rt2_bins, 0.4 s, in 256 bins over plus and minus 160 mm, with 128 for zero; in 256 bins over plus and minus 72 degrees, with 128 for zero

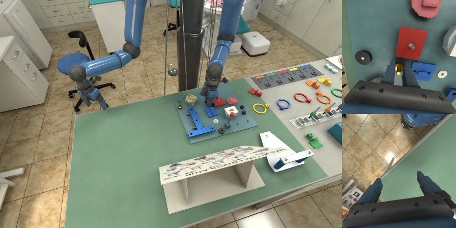R 492 -397 66, 0 0 -100, 0 100 0, 94. L 272 202 23, 0 0 -100, 85 52 0, 23. Base. Camera 957 211 761, -58 -21 -79, -29 96 -4

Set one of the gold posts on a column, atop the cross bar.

0 128 128 128 128 128 128 0 128 128 132 128 128 128 203 128 128 128
